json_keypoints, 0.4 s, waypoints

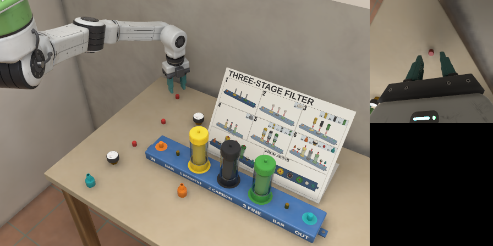R 939 -67 54, 0 0 -100, 79 -61 0, 42. Base. Camera -144 -689 1002, 65 35 -68, 45 -89 -3
{"arm": {"points": [939.1, -67.0, 173.6, 914.1, -48.1, 53.6, 963.7, -86.1, 53.6]}, "base": [0.0, 0.0, 0.000]}

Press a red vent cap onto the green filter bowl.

{"arm": {"points": [938.6, -66.9, 136.7, 913.6, -48.0, 16.7, 963.2, -85.9, 16.7]}, "base": [0.2, 0.2, 0.000]}
